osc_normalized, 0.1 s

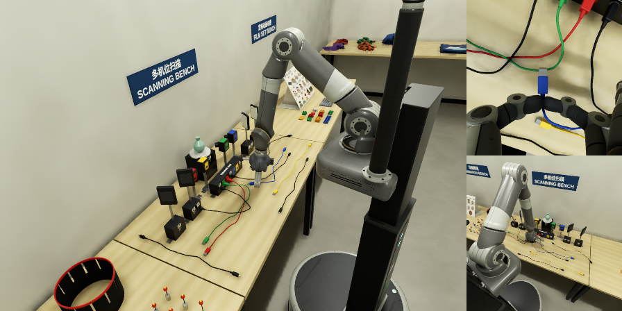R 471 127 66, 10 7 -99, 56 -83 -1, 0, tips 0 -14 158, 30 116 165, 0 8 160, -30 115 165. Base. Camera -272 1027 956, 60 -60 -52, -74 -67 -8

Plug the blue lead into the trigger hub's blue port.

[0.051, -0.042, -0.002, 0.007, -0.006, -0.150, 1.00, 0.000, 0.000, 0.000, 0.000, 0.000, 0.000, 0.000, 0.000, 0.000, 0.000, 0.000, 0.000, 0.000, 0.000, 0.000]
